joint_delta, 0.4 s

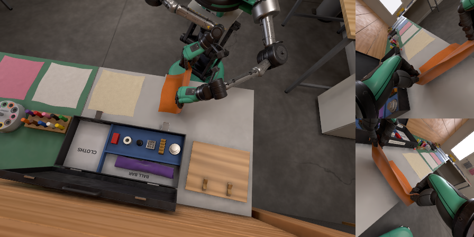R joints 98 -10 -99 91 58 -113 131, 413 122 914, 10 -8 -99, 82 -56 13, 0, tips 15 43 124, 21 53 126, 3 50 125, -12 47 121, -28 49 109. L joints 63 50 -45 81 96 -70 -47, 583 222 927, 6 -10 -99, -41 90 -12, 0, tips 13 -43 124, 22 -50 126, 4 -49 126, -13 -47 122, -28 -49 109. Torso joints 234. Base. Camera 899 424 1687, -28 -20 -94, -62 79 1

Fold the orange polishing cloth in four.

R484488497485497510502500t503527487i499482492m501494497l500501500 L493505496496496494487500t505472486i497518492m501511494r500499500l500499500 B500500500
